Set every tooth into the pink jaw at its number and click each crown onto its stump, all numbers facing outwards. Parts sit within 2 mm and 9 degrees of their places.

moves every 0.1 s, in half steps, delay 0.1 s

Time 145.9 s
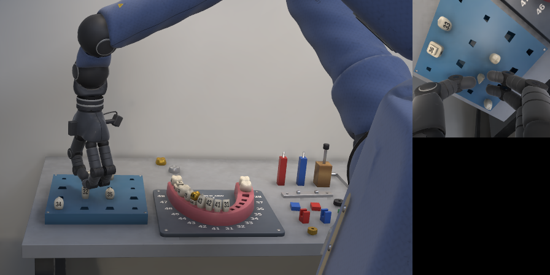C517 R442636596500600500562500421019t500479658i515520660m485520660e538497599

hold
hold
hold
R500502500
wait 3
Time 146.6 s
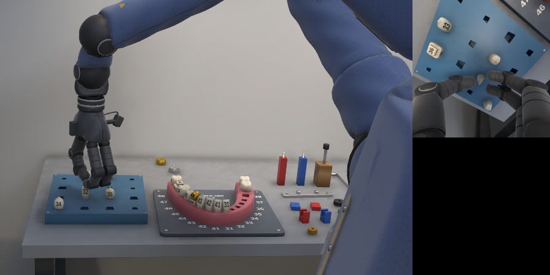C517 R442636596500600500562500421019t500479658i515520660m485520660e539497599

R497514500
R500526500502500499500
R500534500
R497532500
R497524500
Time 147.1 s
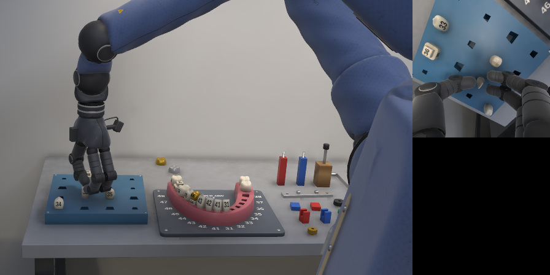C517 R442642596500600500562500421019t500479658i515520660m485520660e536500600

R499516498
R499508498
hold
Rt500504500i500496500m500496500
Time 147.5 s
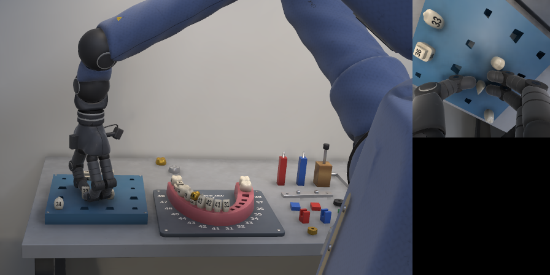C517 R442644596500600500562500421019t500479658i515520660m485520660e536501600

Rt500505500i500495500m500495500
Rm500495500
Rt500504500i500495500m500495500
Rt500498500i500495500m500499500
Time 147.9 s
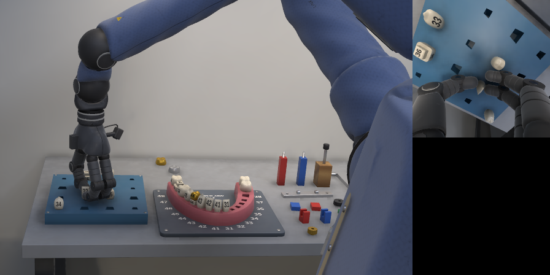C517 R442644596500600500562500421010t500483658i515515660m485516660e536501600

Ri500495500
Ri500495500m500501499
Ri500495500
Rt500502499i500500499m500498499
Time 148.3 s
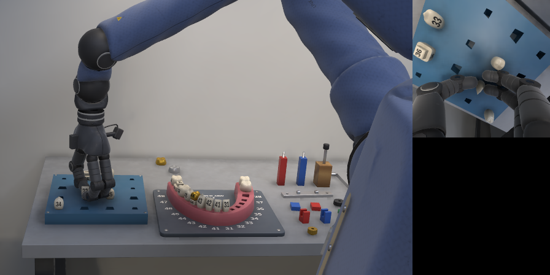C517 R442644596500600500562500421009t500481658i515510660m485516660e536501600

Rt500504499i500500499m500496499
Rt500504499
hold
Rt500503499i500499500m500496499
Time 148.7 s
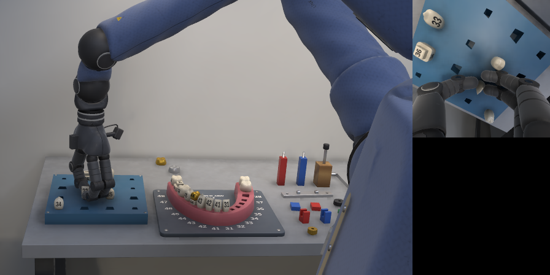C517 R442644596500600500562500421006t500483658i515509659m485515660e536501600

hold
hold
R499494498
R499484498
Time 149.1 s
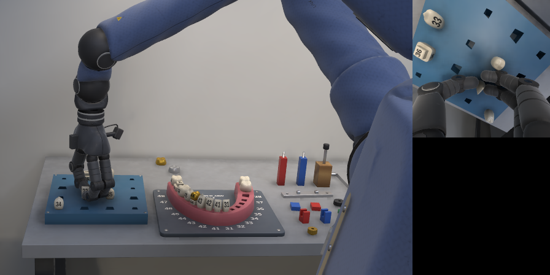C517 R442644596500600500562500421006t500483658i515508659m485515660e536500600

R499472498
R497460500
R499446498e528494506
R502438496e539506517
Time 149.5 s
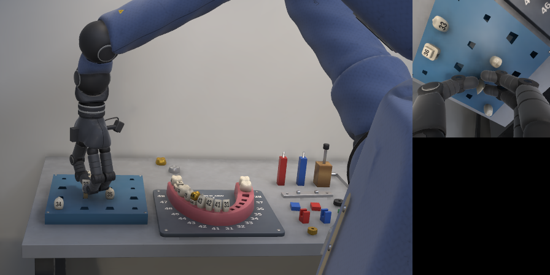C517 R442637596500600501562500421006t500483658i515508659m485515660e539497599

R522440495500496500500e553504522
R546452494499490498500e564482510
R577470487500482497500
R599488482500476497500
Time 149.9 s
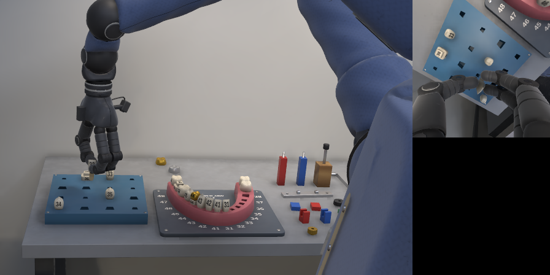C517 R450626596500600500566500424006t500483658i515508659m485515660e552493601

R616500481500474500500
R624504482499472498500
R621504482500474497500
R616502481500474497500
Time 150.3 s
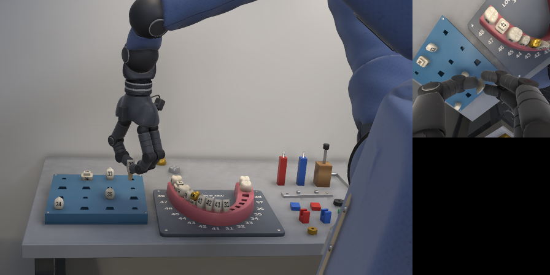C517 R471625592499600500577501437006t500483658i515508659m485515660e571494605

R607502483500476497500
R598502485500478497500e610548522
R588502486500480497500
R580502487499482496500
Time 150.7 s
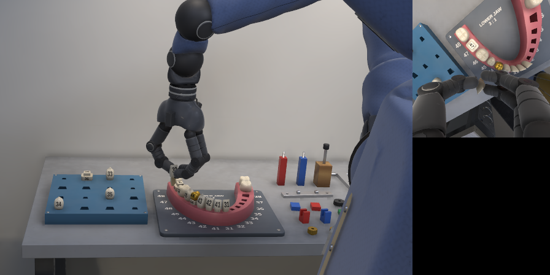C517 R497625589498600501588502453006t500483658i515508659m485515660e599502610

R572502488499484496500
R567500487500486497500e581532499
R570504488500484497500e581500479
R572508488502482496500e573460457
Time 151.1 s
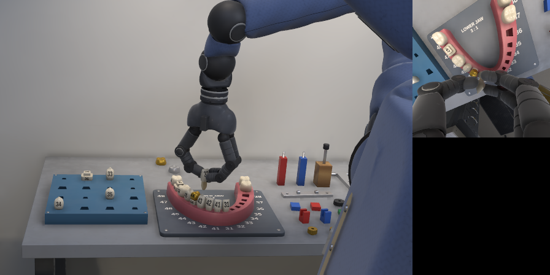C517 R513625587499600500593501464006t500483658i515508659m485515660e615506608

R564518490500486497500e563464460
R542532492502492499500e544498485
R520540497
R506536501499498498500
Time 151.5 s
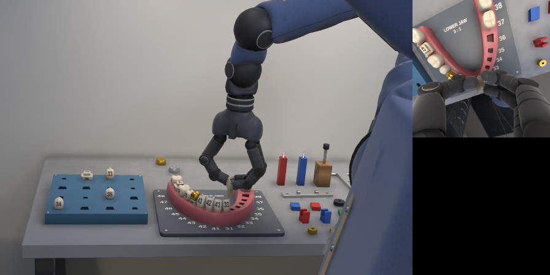C517 R525630585499600501596501472006t500483658i515508659m485515660e622502604

R497522500
hold
R497502497
hold
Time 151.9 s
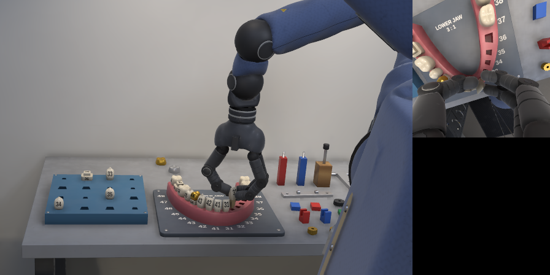C517 R526634585500600500596500473006t500483658i515508659m485515660e622504605

hold
hold
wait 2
R493498498
hold
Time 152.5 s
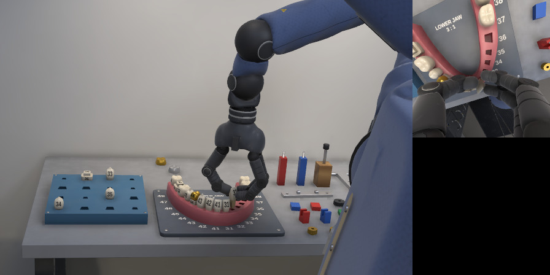C517 R526634585500600500596500473006t500483658i515508659m485515660e621504605

hold
hold
R497500497
R497502497
R497506497502502499500
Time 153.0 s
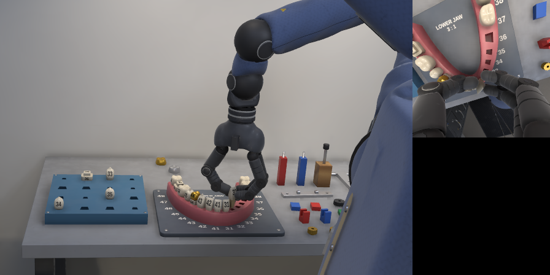C517 R525634585500600500596500473006t500483658i515508659m485515660e621504605

R496510498
R496512498
R496512498
R496512498
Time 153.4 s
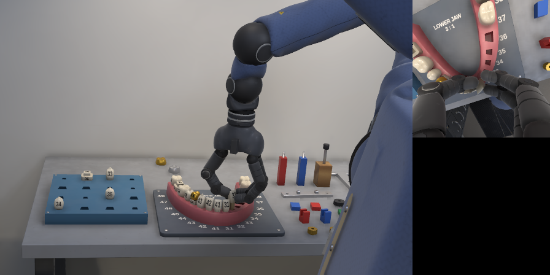C517 R525636585500600501596500472006t500483658i515508659m485515660e620505607

R496512498
R496512498
R496512498m500495497
R496512498
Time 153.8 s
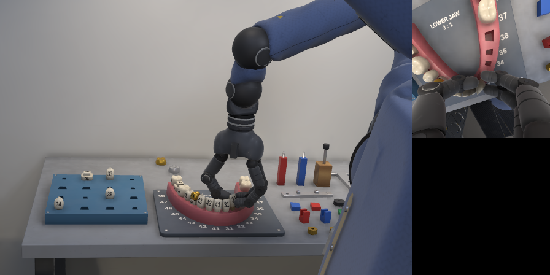C517 R526639585500600501596500472005t500483658i515508659m485515660e619507608

R496512498
R496510498
hold
hold
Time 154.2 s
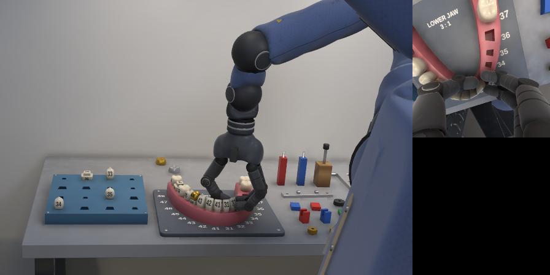C517 R526640585500600501596500472005t500484658i515508659m485515660e619508609

hold
Rt500501500m500497499
R496500498t500501500m500499500
R496496498t500498500i500502500m500502500
R495492497t500499500i500501500m500501500
R496478498t500498500i500502500m500502500
R493464501t500495500i500509500m500505500
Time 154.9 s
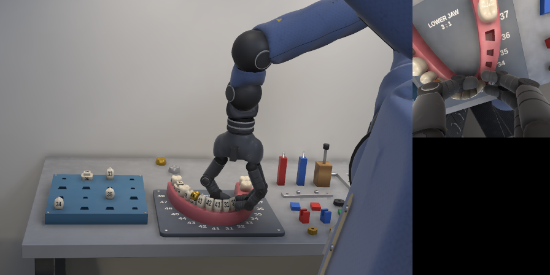C517 R525639585500600501596500472008t500482658i515509659m485517660e619507608

R476456509500502500500t500494500i500512501m500507500
R455458521500506500500i500511501m500504500
R433474535499512498500e470514517
R423492544499518498500
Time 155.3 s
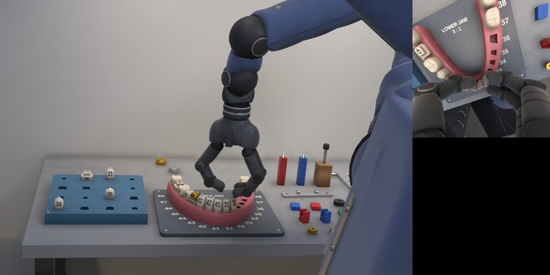C517 R521631587500600501595500470021t500477658i515519660m485522660e617503606

R415500548500520500500
R414498549501520502500
R412498547501520502500
R409500550501520502500
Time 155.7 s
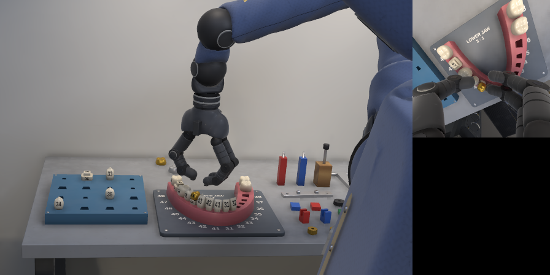C517 R502630598501600500590499456023t500476658i515522660m485522660e598501609

R404500553501522502500
R398500558501522502500
R392498563501524502500
R389498563503526503500
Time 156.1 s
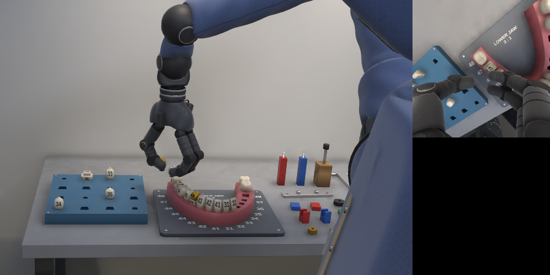C517 R482630610502600500582498442023t500476658i515522660m485522660e576498608

R391500562503526503500
R403502555500524503500e427528508
R416502549500524503500e439534510
R434512540503522503500e451532509
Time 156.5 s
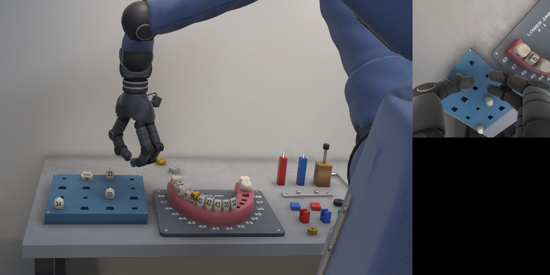C517 R461630622502600499569498428023t500476658i515522660m485522660e557500607

R450522527503516503500
R470528514501510502500
R487524506
R496514501
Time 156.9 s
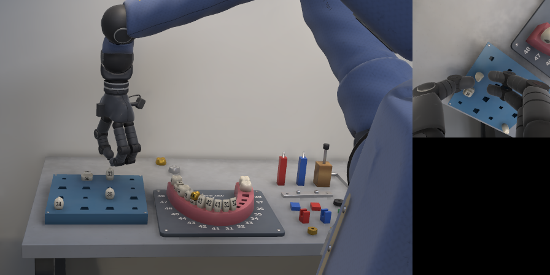C517 R452635627501600500562499421023t500476658i515522660m485522660e550504607

R499508498
hold
hold
R497502500
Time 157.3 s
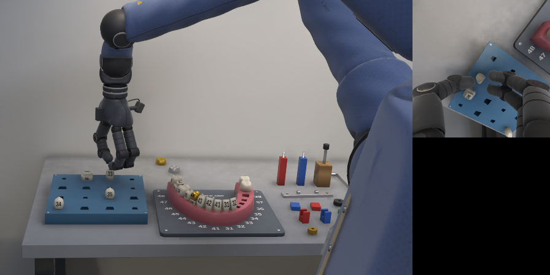C517 R451636627500600500562500421023t500476658i515522660m485522660e550504607

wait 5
R499502498
hold
hold
R499500498
hold
hold
R497510500
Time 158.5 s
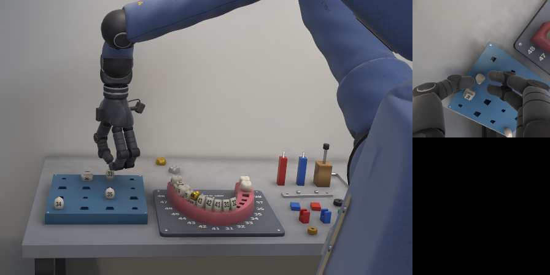C517 R452636627500600500562500421023t500476658i515522660m485522660e550504607

R496522501
R496532501
R497532500501500502500
R499526498
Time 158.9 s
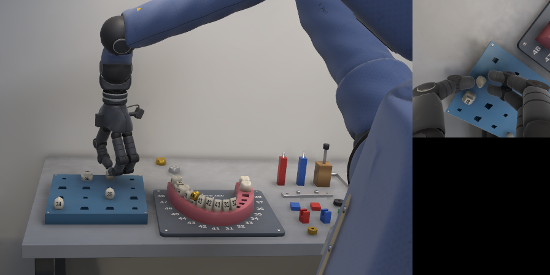C517 R451642628500600500562500421023t500476658i515522660m485522660e549507608

R497518497
R497510497
hold
hold
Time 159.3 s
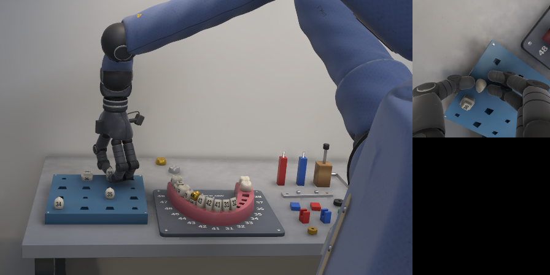C517 R452644628500600501562501421023t500476658i515522660m485522660e549508609

Rt500504500i500497500m500497500
Rt500507500i500495500m500495500
Ri500495500m500495500
Ri500495500m500495500
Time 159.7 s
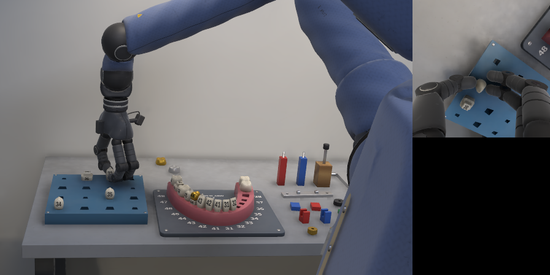C517 R452644628500600501562501421015t500481658i515519660m485519660e549508609

Rt500498500i500495500m500499500
Rt500499499i500500499m500498499
Rt500501498i500500499m500497498
hold
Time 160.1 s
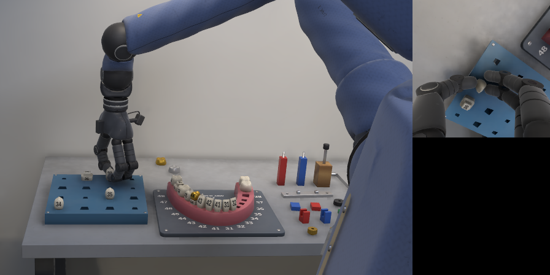C517 R452644628500600500562501421013t500481658i515515659m485517660e549508609

Rt500503499i500499500
hold
hold
R497492500m500497499
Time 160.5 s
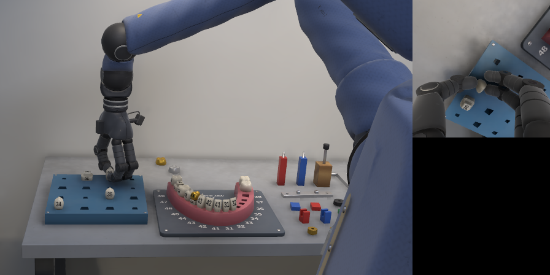C517 R452644628500600500562501421012t500482658i515515659m485517660e549508609

R497484500i500499499
R497470497t500503499
R497460497
R499444498
